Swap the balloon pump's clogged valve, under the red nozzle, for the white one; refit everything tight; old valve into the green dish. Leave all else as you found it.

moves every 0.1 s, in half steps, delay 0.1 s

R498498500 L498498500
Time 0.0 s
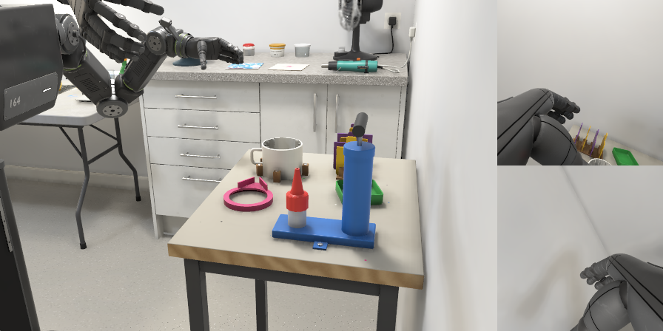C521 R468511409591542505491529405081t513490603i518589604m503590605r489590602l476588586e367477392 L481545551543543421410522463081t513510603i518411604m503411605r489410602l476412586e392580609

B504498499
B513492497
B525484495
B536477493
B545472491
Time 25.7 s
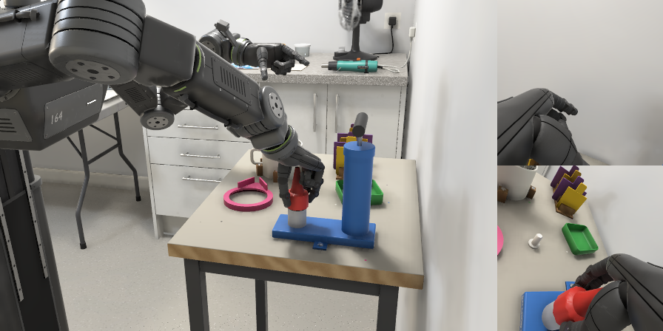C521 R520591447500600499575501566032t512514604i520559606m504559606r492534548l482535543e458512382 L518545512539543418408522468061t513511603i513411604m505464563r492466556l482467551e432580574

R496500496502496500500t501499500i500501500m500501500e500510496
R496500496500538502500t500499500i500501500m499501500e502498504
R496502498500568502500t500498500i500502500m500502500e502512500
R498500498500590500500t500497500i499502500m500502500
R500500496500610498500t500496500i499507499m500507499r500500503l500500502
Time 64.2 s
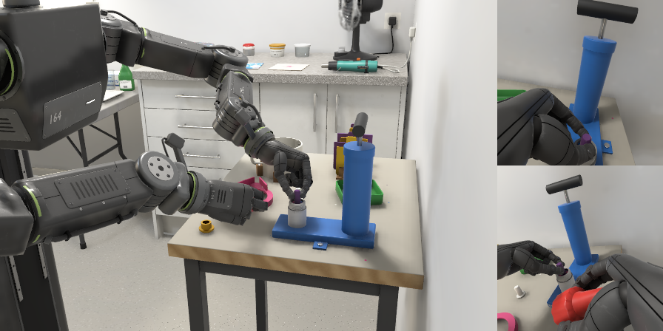C521 R496588435521558579597500474032t514513604i520559605m506558606r492536547l482535543e417550351 L520589447511566425401500486002t512473604i514453605m505464560r492466553l483467548e483549550

Lm500500497r500500498l500500498
hold
Lm500500497r500500498l500500498
hold
L498492502
L498480502m500500498r500499498l500499498
L506466510500496500500
L520456526502490500500
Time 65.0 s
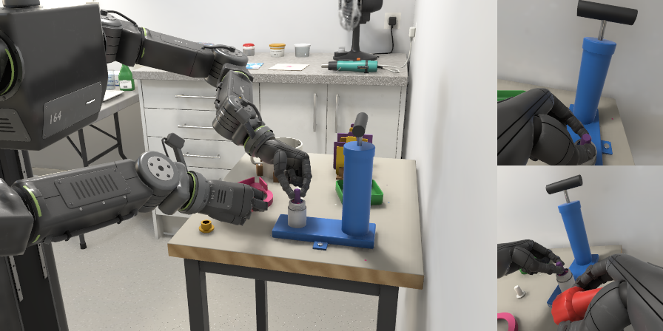C521 R496588435521558579597500474032t514513604i520559605m506558606r492536547l482535543e417550351 L520588447511566425401500486002t512473604i514453605m505463555r492466550l482467544e483549551

L541464549504484502500t502488496m500499499r500499499l500499499
L559486571506480502500e493474534
L575506589506478502500e487480540
Rt501523495 L582516597506476502500e485484538
L584520599506476502500t501489497r499499499e485488534
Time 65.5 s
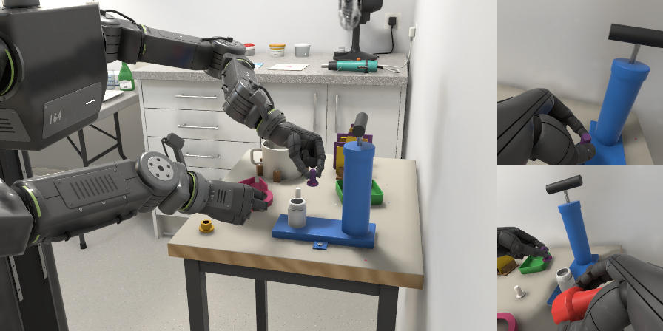C521 R496588435521558579597500474032t514513604i520559605m506558606r492536547l482535543e417550351 L532584460519568429404499473002t513472604i514453605m505462553r492465548l482465543e481543558

L584520599506476502500e486490528
L582522595506478502500e488494522
L577526591506478500500e492498514
L559532571506480500500
L535536545506484500500
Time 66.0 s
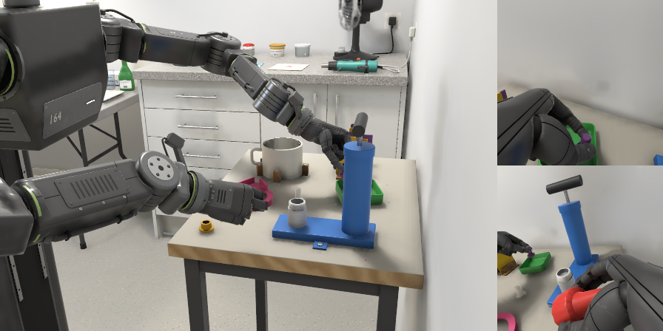C521 R496588436521558578597500474033t513513604i520558605m506558606r492536547l482535543e417550351 L550589481529571436409499458002t513472604i514453605m505462553r491464547l482465543e479542563

L514530520504490500500
L502518506502494500500
hold
hold
hold
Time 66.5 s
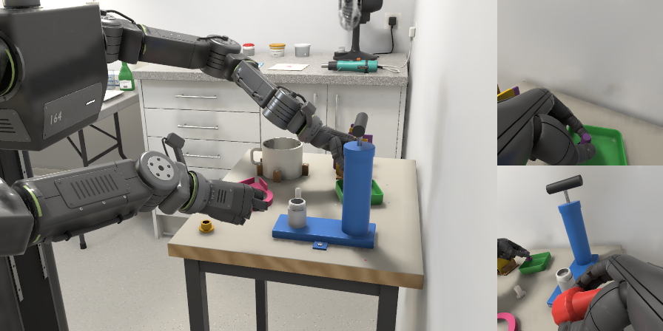C521 R496588436521558578597500474033t513513604i520558605m506558606r492536547l482535543e417550350 L553594485533573440412500452002t513472604i514453605m505462553r491464547l482465543e479544562

hold
hold
L498498498
hold
L498498498
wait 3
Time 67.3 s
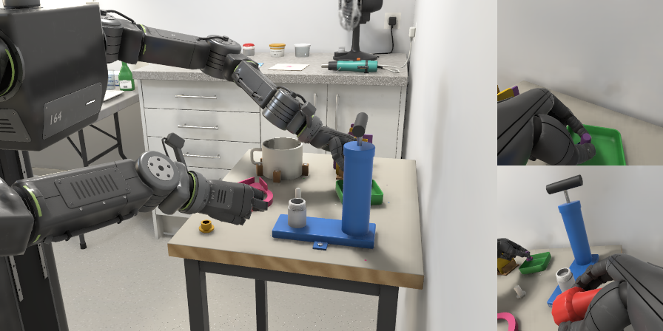C521 R496588436521558578597500474033t513513604i520558605m506558606r492536547l482535543e417550350 L553594485533573440412500452002t513472604i514453605m505462553r491464547l482465543e479544562

L496506500
L496514500
L498524500
L498528502
L498528502
L498524502
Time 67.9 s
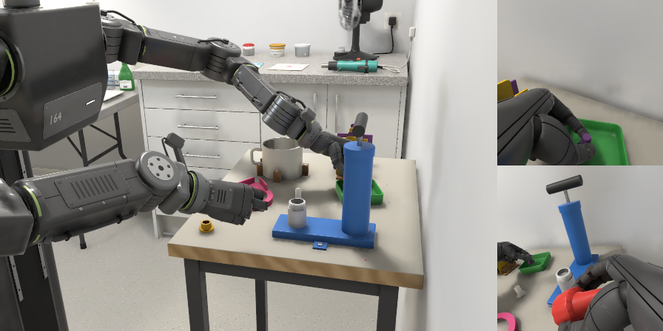C521 R496588436521558578597500474033t513513604i520558605m506558606r492536547l482535543e417550350 L553598485533573440412500452002t513472604i514453605m505462553r491464547l482465543e478547561

L498516500
hold
hold
hold
Lt501491497i501507497
Lt500497499i500503499
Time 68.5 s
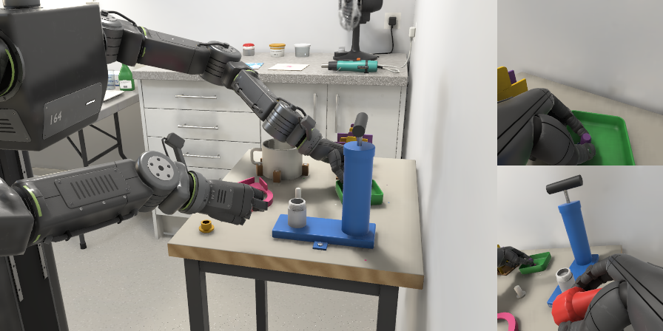C521 R496588436521558578597500474033t513513604i520558605m506558606r492536547l482535543e417550350 L553601485533573440412500452002t513472604i514453605m505462553r491464547l482465543e478548560

Lt500501500i500499500
Lt500502500i500499500
Lt500502500i500498500
Lt500502500i500498500
Lt500505500i499493500m500500501r500501501l500500501
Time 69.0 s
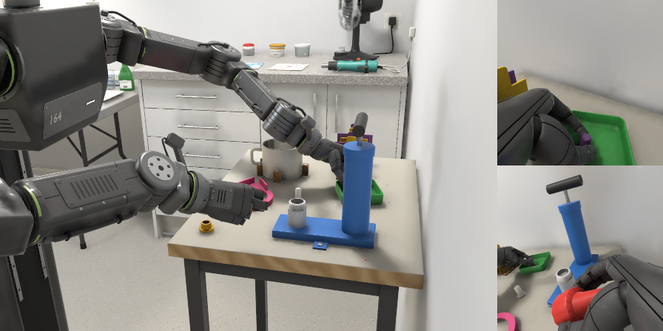C521 R496588436521558578597500474033t513513604i520558605m506558606r492536547l482535543e417550350 L553601485533573440412500452005t512474604i513450605m505462553r491464547l482465543e478548560

Lt500507500i499490500m500500503r500502503l501502502
Lm500500504r500501505l500501504
Lm500501506l500501503
Lm500501506r500500502
Li500499500m500502504r500500502l500500503
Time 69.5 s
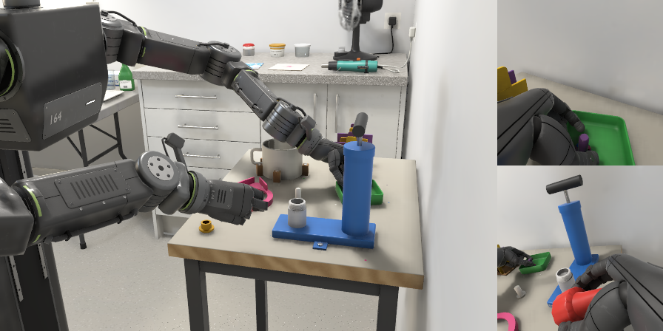C521 R496588436521558578597500474033t513513604i520558605m506558606r492536547l482535543e417550350 L553601485533573440412500452017t512481604i512440605m505463558r491466552l482467546e478548560

Lm500500502
Lm500500501r500500502
L498496502r500500502l501500501
L498488502l501500501
L496474500
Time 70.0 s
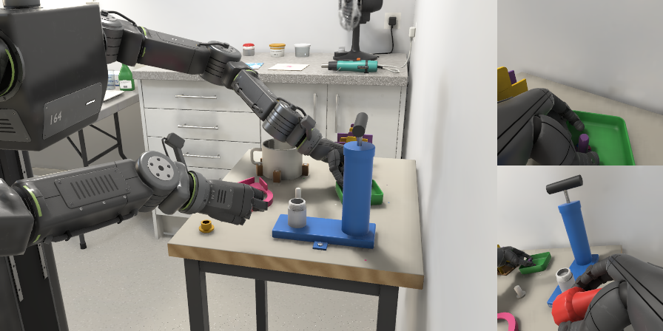C521 R496588436521558578597500474033t513513604i520558605m506558606r492536547l482535543e417550350 L553601485533573440412500452017t512482604i512439605m506464562r491466554l482467549e478548560

L490450498502504500500r500500501e504468510
L478430496506506500500
L464420495512512502500
L454424491516516502500
L458440493516516502500
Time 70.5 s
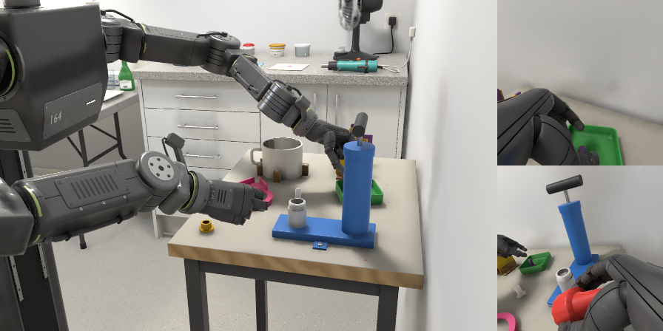C521 R496588436521558579597500474033t513513604i520558605m506558606r492536547l482535543e417550351 L549589484530575442410502456017t512482604i512439605m506464562r491466555l482467550e478542563

L468458495512512502500
L480476496
L490490498
hold
hold
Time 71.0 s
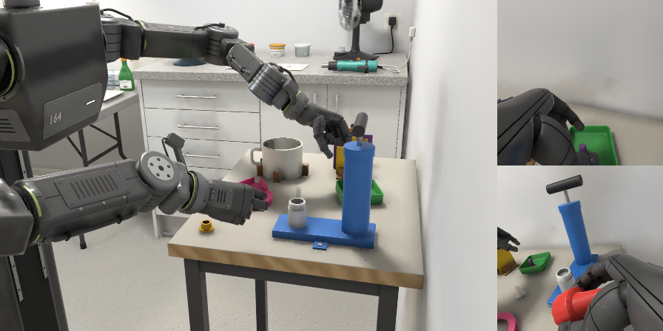C521 R496588436521558578597500474033t513513604i520558605m506558606r492536547l482535543e417550350 L544582483526579445408504462017t512482604i512439605m506464562r491466555l482467550e478537566

hold
Lt500503501i501496501m499500504
Lt500512502i502488502m499495520
Lt500521501i504479501m499476537
Lt501524498i505480499m499456537
Lt501518497i505484497m500454523
Li504492498m502470506
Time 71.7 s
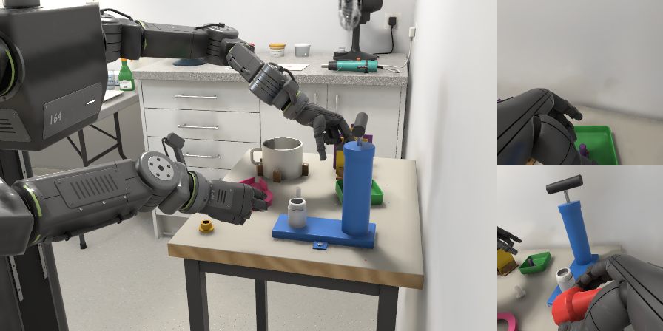C521 R496588436521558578597500474033t513513604i520558605m506558606r492536547l482535543e417550350 L544582483526579445408504462066t513504605i517417606m503434603r491466555l482467550e478537566

Lt500504499m501485500
hold
L498496500502500500500t500498501i500503501m501504500
L498492500504504500500t500492501i500509501m501512500
L498484498508508500500t500488501i500512501m500512500
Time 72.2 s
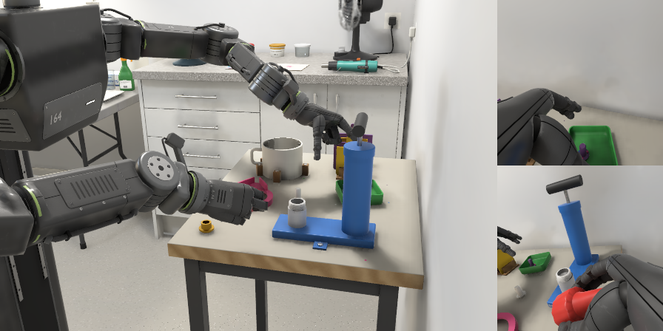C521 R496588436521558578597500474033t513513604i520558605m506558606r492536547l482535543e417550350 L544582483526580445408504462081t513510603i520413605m505415605r491466555l482467550e478536566

L492478498516516502500t500488501i500510500m500512500
L484478496524522504500i500510499m500512500
L472486492530528504500i500510500m500512500e508468494
L462500491532530503500t500497498i500511500m500512500e508472492
L454510489534532503500t500493499i500512500m500505500
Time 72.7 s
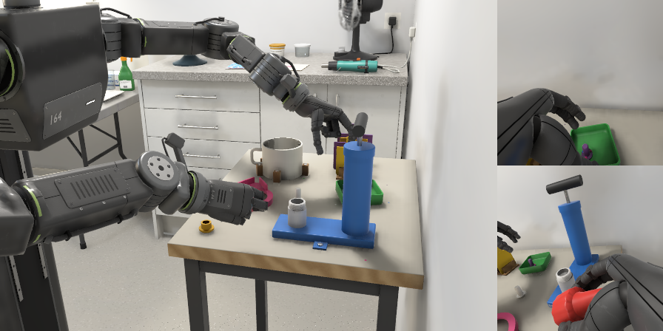C521 R496588436521558578597500474033t513513604i520558605m506558606r492536547l482535543e417550350 L541579482517588455403507476051t513496605i520431605m505434605r491466555l482467550e479531565

L450518489534532503500t500490500i500505500m500505500
L448520487534532503500t500489500i500505500
L446522487534532505500t500499500i500502500m500501500
L448522487534532505500t500496499i500505499m500504499r500500499
L450526487534532505500t500496500i500501500m500501500r500501500
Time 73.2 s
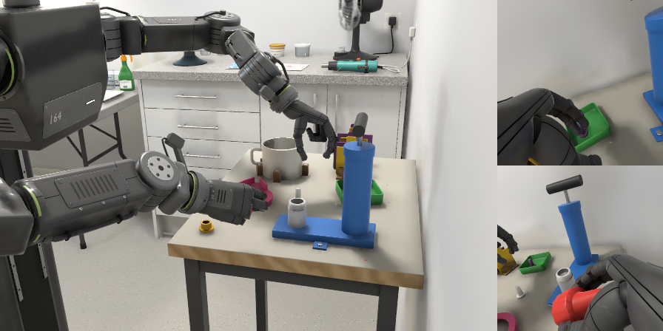C521 R496588436521558578597500474033t513513604i520558605m506558606r492536547l482535543e417550351 L530584480506597476400507502033t513486605i520441606m505441605r491466555l482467550e481528562

L460530491532530503500
Rt503523495 L470534492530530504500t499500500i500499500
L482530494524524504500t500495499i500502499m500502499r500500499e514494476
L490524496518516502500t500498500i500499500m500499500r500499500e512494478
L496512498510508502500t500498500i500499500m500499500
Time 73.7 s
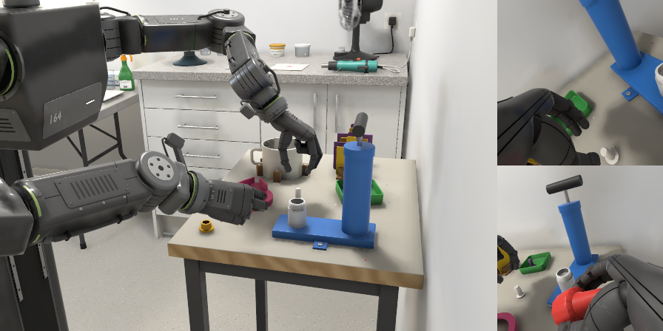C521 R496588436521558578597500474033t513513604i520558605m506558606r492536547l482535543e417550351 L523590479501600496403501522027t513482604i520442605m505442605r491467555l482467550e483528558

hold
hold
hold
L498510502
L498522502500500498500
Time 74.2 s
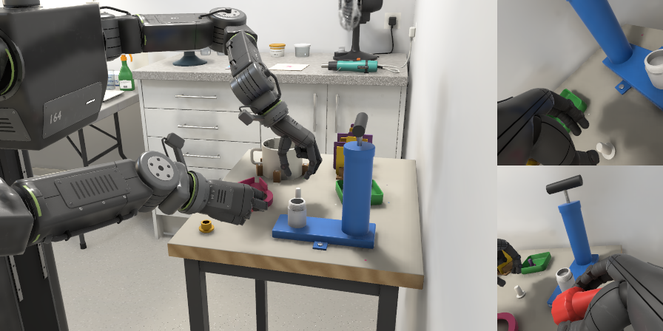C521 R496588436521558578597500474033t514513604i520558605m506558606r492536547l482535543e417550351 L523592479500600500403500526026t513480604i520441605m505441605r491466555l482467550e484527557

L498536504
L500544504
L498542502
L498536502
hold
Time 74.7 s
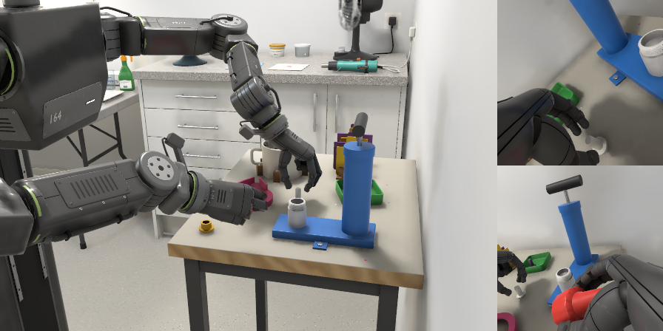C521 R496588436521558578597500474033t514513604i520558605m506558606r492536547l482535543e417550351 L523600479500600500403500526026t513480604i520441605m505441605r491466555l482467550e484531556

hold
L498502500
Lt500498500i500502500m500502500
Lt500496500i500504500m500505500
Lt500496500
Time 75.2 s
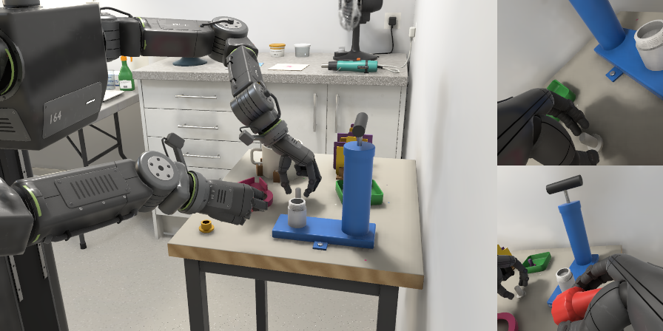C521 R496588435521558578597500474033t514513604i520558605m506558606r492536547l482535543e417550351 L523602479500600500403500526023t513478604i520443605m505443605r491466555l482467550e484533556

Lt500496500i500504500m500505500
Lt500496500i500504500m500505500
Li500504500m500505500
Lt500496500i500504500m500505500
Rt501523494 Lt500496500i500504500m500505500
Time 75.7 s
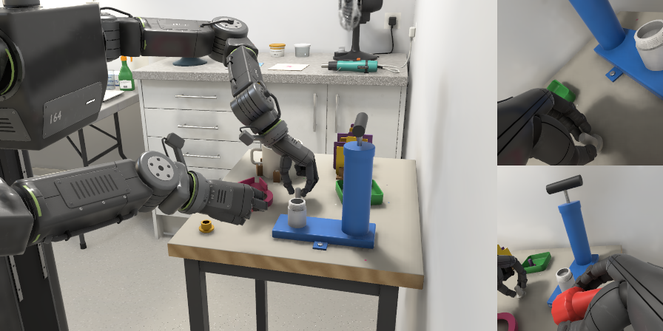C521 R496588435521558578597500474033t514513604i520558605m506558606r492536547l482535543e417550351 L523602479500600500403500526011t513473604i520449605m505450605r491466555l482467550e484533556

Lt500496500i500504500m500505500
Lt499500500i500505500m500505500
Lt500498499i500501499m500501499
Lt500492498i499502499m500502498r500500499l500500499
Lt501489497r500500497l500500498
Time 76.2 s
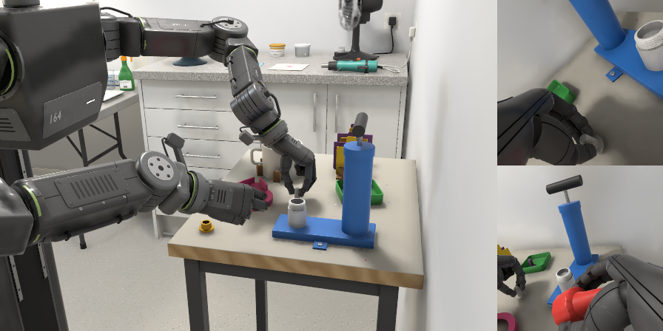C521 R496588435521558578597500474032t513513604i520558605m506558606r492536547l482535543e417550351 L523602479500600500403500526006t513472604i520452605m506454605r491466555l482467550e484533556

Li499503499m499503498
Lm499504498l501500498
Lt500493498i499505498r500500498l501500498
Lr500500498
Lt500496499i499504499m500502500r500500498l500500498
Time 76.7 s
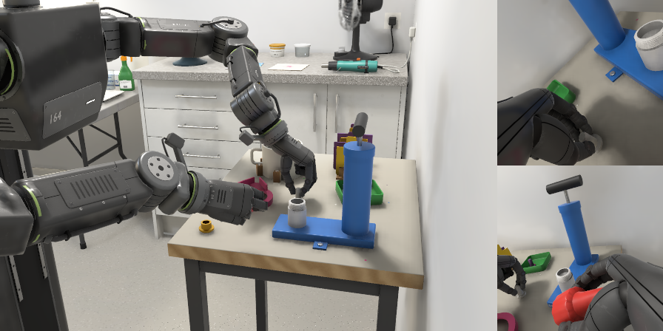C521 R496588435521558578597500474032t513513604i520558605m506558606r492536547l482535543e417550351 L523602479500600500403500526004t513470604i520451605m505455605r492466552l483467546e484533556

Lr500499498
L498492502t501495498l500499499
L498480502
L498462490500504500500e504478496
L496442470500510500500e510468484
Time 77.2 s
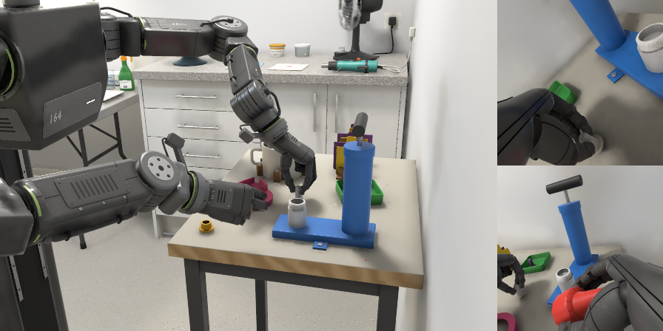C521 R496588436521558578597500474032t513513604i520558605m506558606r492536547l482535543e417550351 L523599479500600500404500526005t513470604i520451605m505455605r492465550l482466545e484531556

L491434442500516500500e517460468
L489434416500518500500
L488440398500518500500
L488444390500520500500
L486452390500520500500
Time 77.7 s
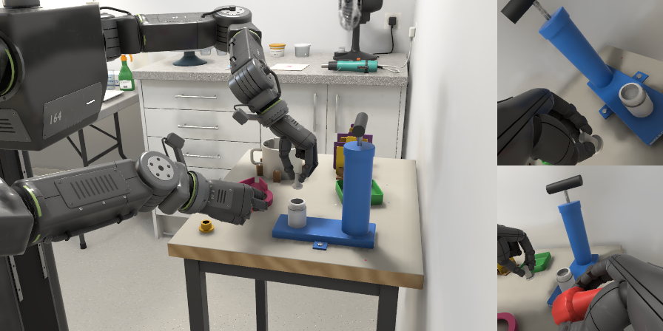C521 R496588435521558578597500474032t513513604i520558605m506558606r492536547l482535543e417550351 L521586462500600501408500538005t513470604i520451605m505455605r492465550l482466545e489525544

L486466398498520500500e517482420
L489486420498518500500e513494434
L493508454t500494499m500503499
L496518482t500493498i499505498m500503498r500499499l500500499
L496518500498504500500t500492498
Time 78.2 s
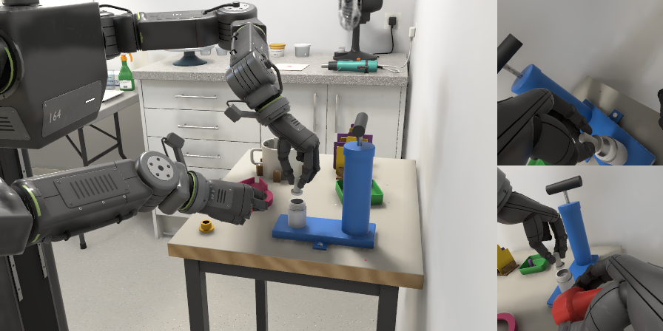C521 R496588435521558579597500474032t513513604i520558605m506558606r492536547l482535543e417549351 L520583446500600501412500548005t513471604i520451605m505455605r492465550l482466545e492523532

Lr500499498
hold
L498498502500500498500
hold
hold
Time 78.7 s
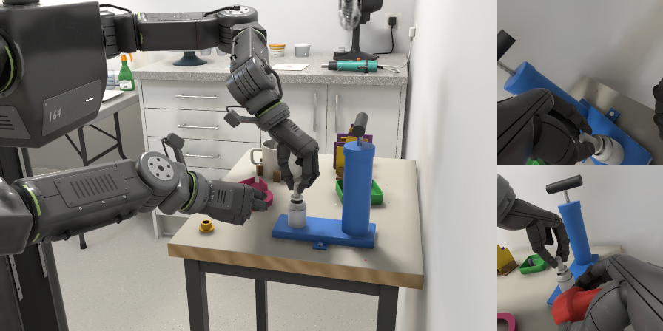C521 R496588435521558579597500474032t513513604i520558605m506558606r492536547l482535543e417549351 L520585446500600500413500549004t513470604i520452605m505455605r492464548l482466544e492525532

hold
L500498502
L500500502
L500504502
L500508502
L500510502
L498512502
